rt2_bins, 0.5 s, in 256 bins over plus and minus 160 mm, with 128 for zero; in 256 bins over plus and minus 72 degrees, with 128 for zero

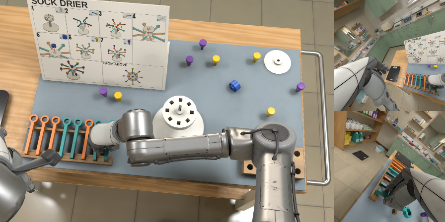R 597 -214 57, 0 0 -100, 71 71 0, 7, tips 16 37 134, 25 60 136, 7 61 135, -11 59 131. L 560 -50 483, 0 0 -100, -100 0 0, 104, tips 9 10 133, 25 -112 135, 6 -113 135, -11 -113 131. Base. Camera 258 -165 1165, 27 -23 -94, -64 -77 1

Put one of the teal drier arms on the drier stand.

0 123 81 182 128 128 130 255 129 132 127 128 125 127 128 127 128 128 128 128 128 128 128 128 128 128 0 128 128 128 128 128 128 128 128 128 128 128 128 128 128 128
